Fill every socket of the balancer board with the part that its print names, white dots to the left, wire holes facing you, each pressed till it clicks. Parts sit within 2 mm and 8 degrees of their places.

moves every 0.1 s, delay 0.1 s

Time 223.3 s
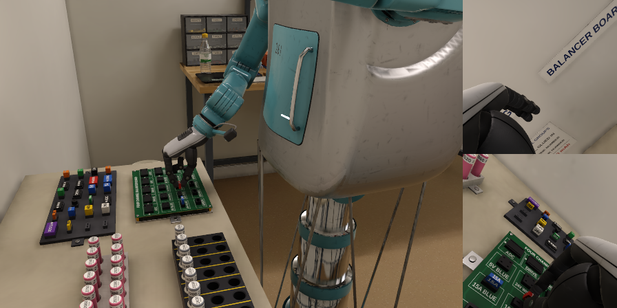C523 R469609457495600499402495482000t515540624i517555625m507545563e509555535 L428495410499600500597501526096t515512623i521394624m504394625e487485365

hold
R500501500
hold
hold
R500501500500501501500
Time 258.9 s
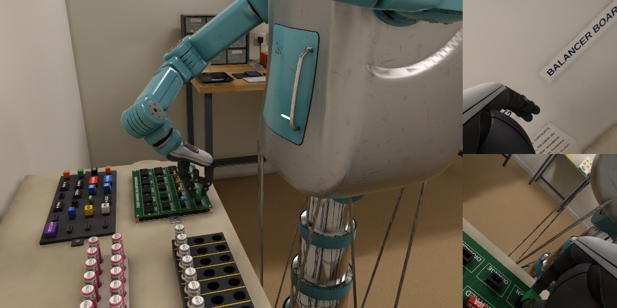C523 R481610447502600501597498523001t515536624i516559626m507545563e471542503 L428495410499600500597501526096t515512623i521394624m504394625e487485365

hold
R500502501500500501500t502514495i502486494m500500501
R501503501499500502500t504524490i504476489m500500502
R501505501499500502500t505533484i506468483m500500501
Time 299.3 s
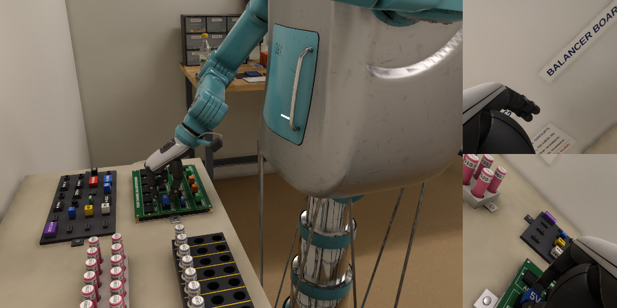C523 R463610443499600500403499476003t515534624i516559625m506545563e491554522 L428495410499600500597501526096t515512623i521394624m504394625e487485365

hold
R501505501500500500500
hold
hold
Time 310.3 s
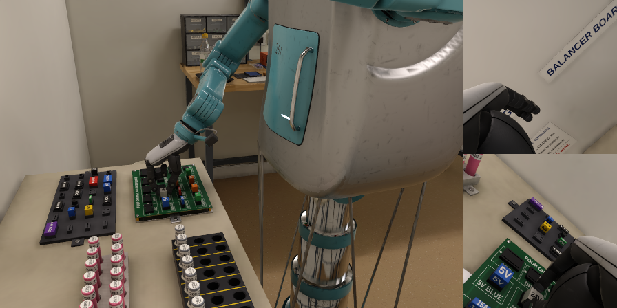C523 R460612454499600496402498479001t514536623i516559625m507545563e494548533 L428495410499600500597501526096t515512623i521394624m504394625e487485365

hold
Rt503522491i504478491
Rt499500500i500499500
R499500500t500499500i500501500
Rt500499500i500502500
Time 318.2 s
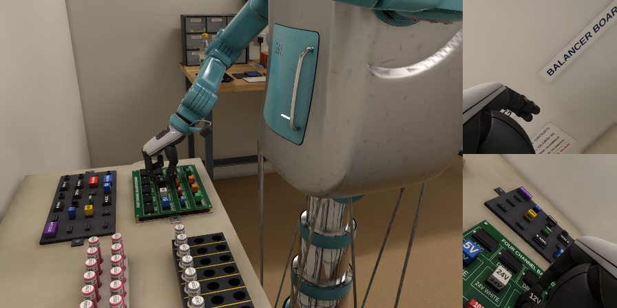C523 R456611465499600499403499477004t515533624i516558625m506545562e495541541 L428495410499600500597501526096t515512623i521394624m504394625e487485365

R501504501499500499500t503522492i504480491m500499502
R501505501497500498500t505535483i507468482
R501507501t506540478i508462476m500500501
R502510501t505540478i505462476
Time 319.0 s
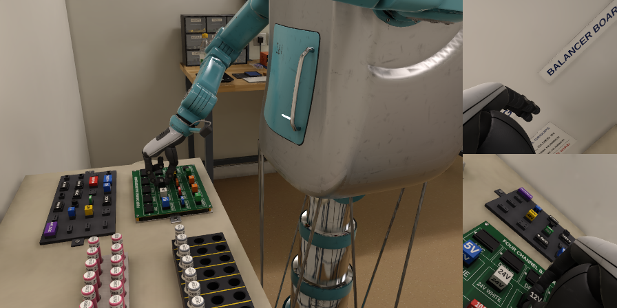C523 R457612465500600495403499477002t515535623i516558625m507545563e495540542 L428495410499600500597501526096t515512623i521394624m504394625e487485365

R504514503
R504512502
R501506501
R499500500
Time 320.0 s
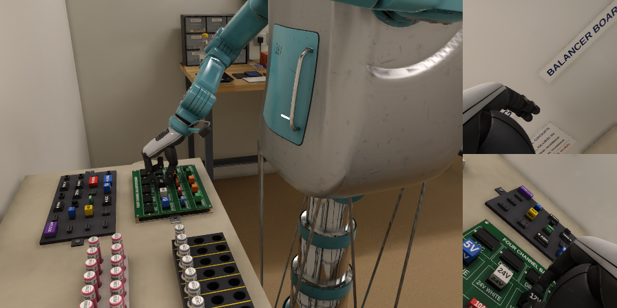C523 R456612465501600496403500477003t515534624i516558625m507545563e495540541 L428495410499600500597501526096t515512623i521394624m504394625e487485365

Rt500499500i500501500
R500500500t501499499i500502499
Rt500498499i499502499
Rt500497500i499505500m500499504
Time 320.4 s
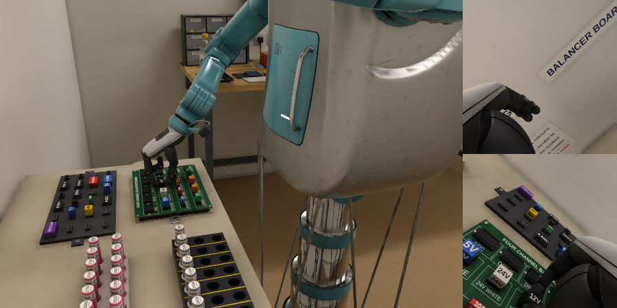C523 R456612465501600496403500477007t515531624i516560625m507545563e495540541 L428495410499600500597501526096t515512623i521394624m504394625e487485365

hold
Rt500499501m500499508
R500499500
R500497500
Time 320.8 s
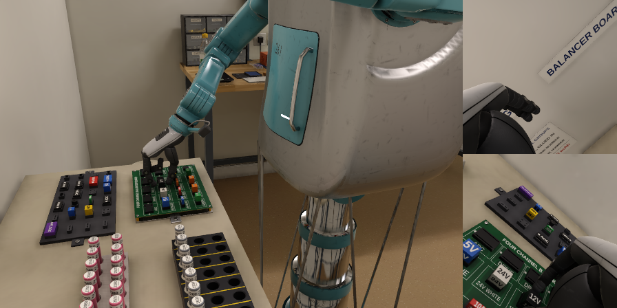C523 R456612465501600496403500477011t515528624i515565625m507543569e495540541 L428495410499600500597501526096t515512623i521394624m504394625e487485365

R500493500m500501503
R500492500m500500502
R499492500m500500502
R497490500m500500502
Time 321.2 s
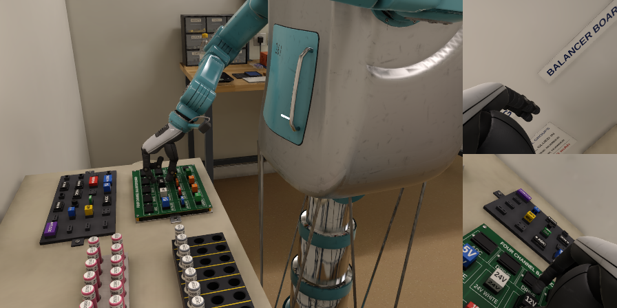C523 R456609465501600496403500477011t515529624i515565625m507544572e494539542 L428495410499600500597501526096t515512623i521394624m504394625e487485365

R493488500
R486489500
R477491499501499500500
R470494499
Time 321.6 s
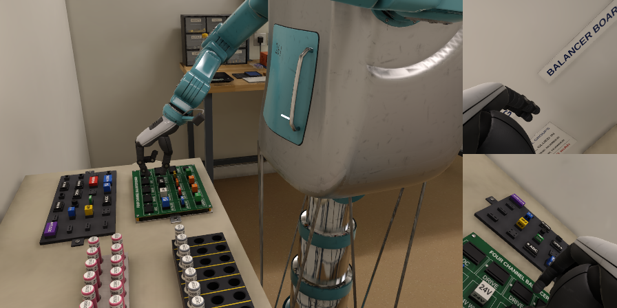C523 R452604465501600496403500477011t515529624i515565625m507544574e493537542 L428495410499600500597501526096t515512623i521394624m504394625e487485365

R465497498501500500500
R463501499501500500500
R463503498501499501500e485499487
R465506498
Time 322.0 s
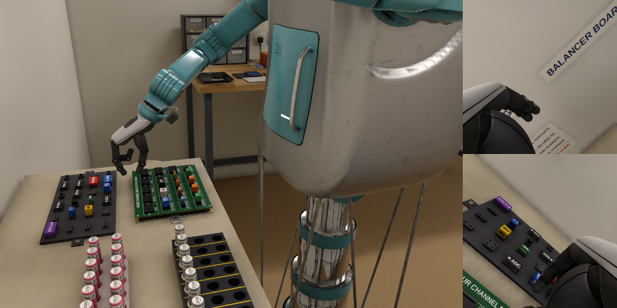C523 R437604465502600498403501476011t515529624i515565625m507544574e488537538 L428495410499600500597501526096t515512623i521394624m504394625e487485365

R468509498501500501500
R474511499
R482513499501500500500
R491513500
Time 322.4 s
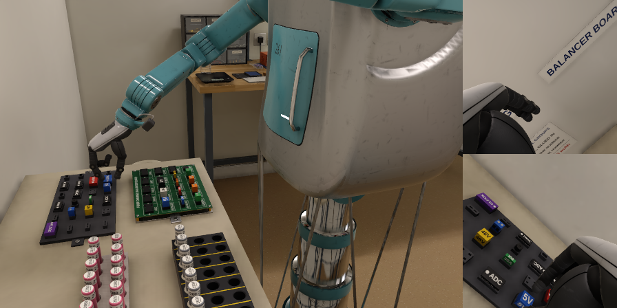C523 R424608464501600499403501476011t515529624i515565625m507544574e482538532 L428495410499600500597501526096t515512623i521394624m504394625e487485365

R497511500
R500509500
R500508500
R500506500
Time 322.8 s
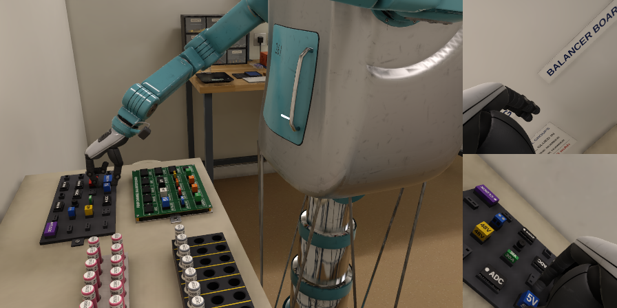C523 R422612464501600500403501476011t515529624i515565625m507544574e482540530 L428495410499600500597501526096t515512623i521394624m504394625e487485365

hold
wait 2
Rt500505500i500495500
hold
Ri501494500
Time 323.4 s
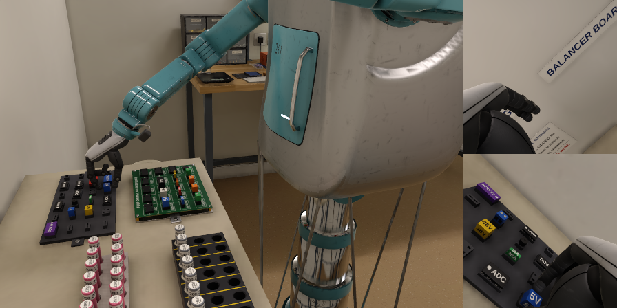C523 R422613464501600500403501475008t515531624i515563626m507544574e482541529 L428495410499600500597501526096t515512623i521394624m504394625e487485365

Rt501505500i501494500
Rt501502499i501496499
Rt501507498i501493498m500500498
Rt501511496i502489495m500500497
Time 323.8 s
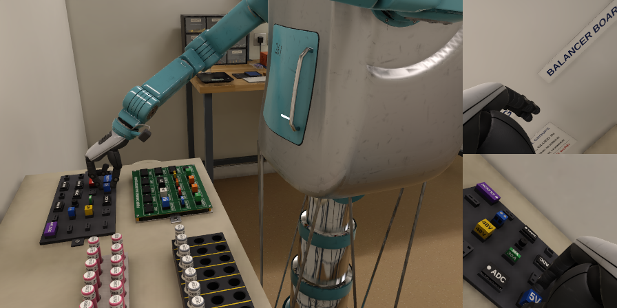C523 R422613464501600500403501475004t515533625i516560626m507544574e482541529 L428495410499600500597501526096t515512623i521394624m504394625e487485365

Rt501512496
Rt501513496i502488496m500500497
Rm500500497
Rm500500497
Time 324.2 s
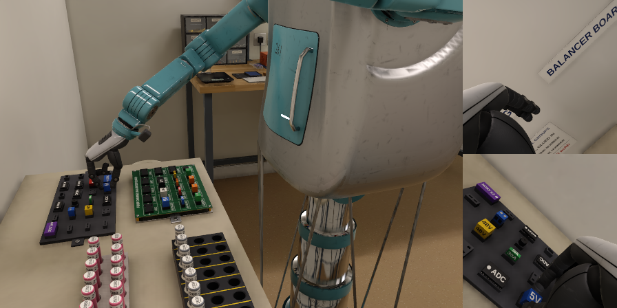C523 R422613464501600500403501476003t515534624i516559625m507544571e482541529 L428495410499600500597501526096t515512623i521394624m504394625e487485365

Rm500500497
hold
Rm500500497
R500498500
R500495500m500500497
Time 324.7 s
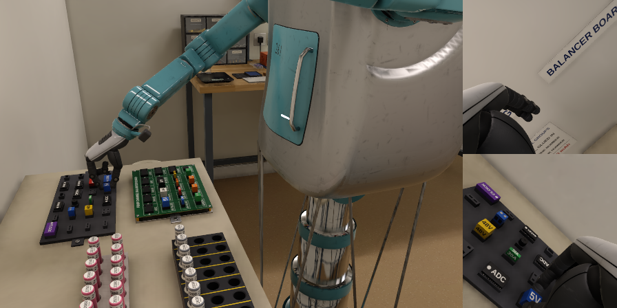C523 R422613464501600500403501475003t515534624i516559625m507544567e482541529 L428495410499600500597501526096t515512623i521394624m504394625e487485365

R500492500
R500488500
R502486501m500501498
R507485503
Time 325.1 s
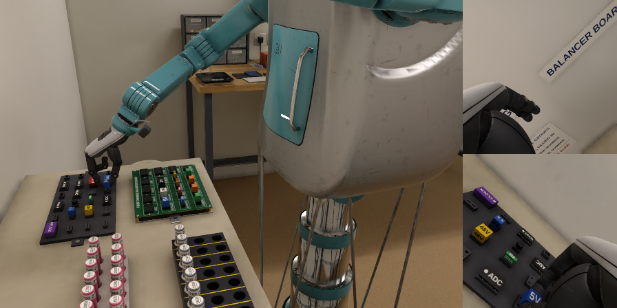C523 R422610464501600500403501475003t515534624i516559626m507544564e482539530 L428495410499600500597501526096t515512623i521394624m504394625e487485365

R514486505
R521487509
R527490512500501501500e511489520
R532492513
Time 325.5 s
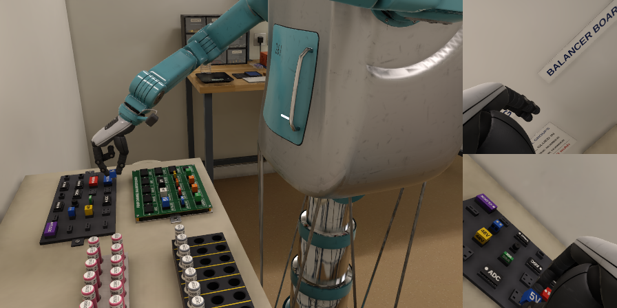C523 R428604466501600500403501476003t515534624i516559626m507545563e484536536 L428495410499600500597500526096t515512623i521394624m504394625e487485365

R534495514
R534498514
R532502514500501500500
R530505512
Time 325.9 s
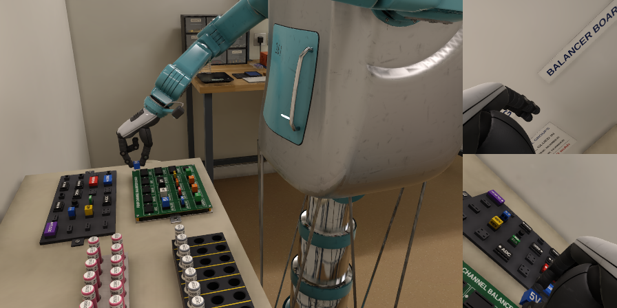C523 R442601472499600500403499476003t515534624i516559626m507545563e491532545 L428495410499600500597501526096t515512623i521394624m504394625e487485365

R524508510
R516511507
R509512504
R504512501
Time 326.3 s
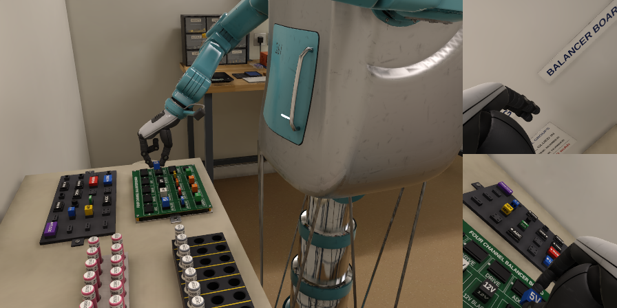C523 R453605477499600500403499477003t515534624i516559626m507545563e496531549 L428495410499600500597501526096t515512623i521394624m504394625e487485365

R501511500
R500508500
R499505500
hold
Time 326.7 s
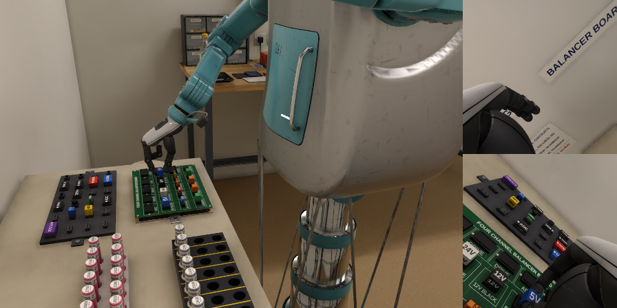C523 R454609477499600500403499477003t515534624i516559626m507545563e497533548 L428495410499600500597501526096t515512623i521394624m504394625e487485365

R500500500
hold
Rt502512497
hold
R500500500500501501500
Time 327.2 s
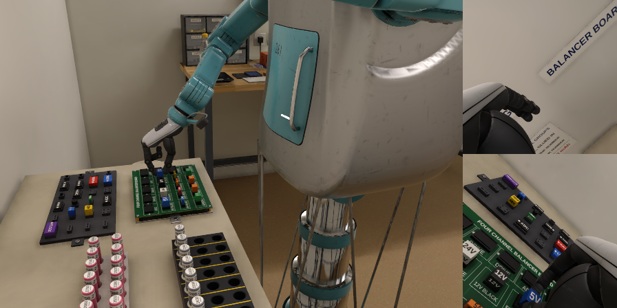C523 R454610477499600500403499477003t515534624i516559626m507545563e497533548 L428495410499600500597501526096t515512623i521394624m504394625e487485365

R500501500
R500502499499501501500
R501504500
R501506500500500500500
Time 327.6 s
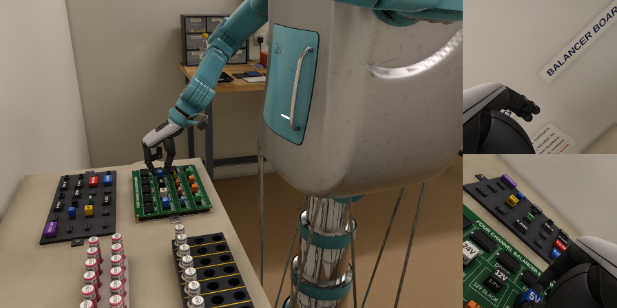C523 R454610477498600499402498479003t515534624i516559626m507545563e498534548 L428495410499600500597501526096t515512623i521394624m504394625e487485365

R501507501
hold
R501505501
hold
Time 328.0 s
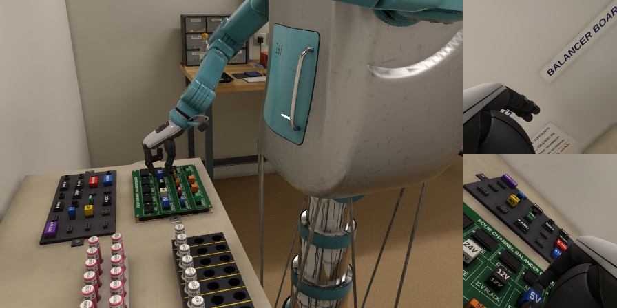C523 R454611477498600499402497478003t515534624i516559626m507545563e498534548 L428495410499600500597501526096t515512623i521394624m504394625e487485365

hold
R501504502498500497500t503522492i503479491m500500501
R500504502496500496500t506535482i507466481m500500502
R500507502t507541477i509461475m500500501
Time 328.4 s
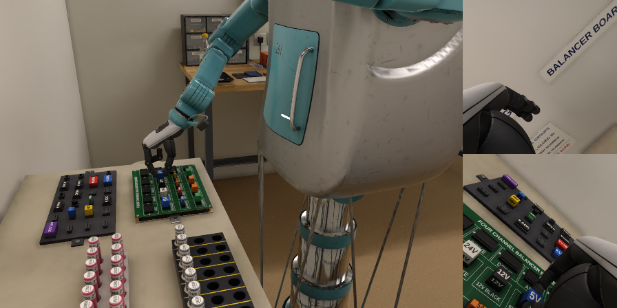C523 R454611477500600497402499478003t515534624i516559625m507545563e498534548 L428495410499600500597501526096t515512623i521394624m504394625e487485365

R502509502499500499500i509461476
R503511502
R503513502m500500499
R503513502i509460475
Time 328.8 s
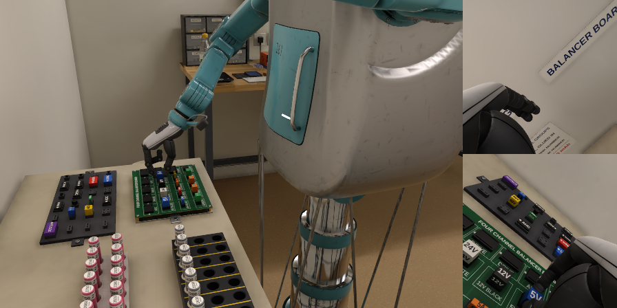C523 R454612477500600495402499478001t515536624i516559625m507545564e498533549 L428495410499600500597501526096t515512623i521394624m504394625e487485365

R504513502
hold
R503512502501500498500
R501506501
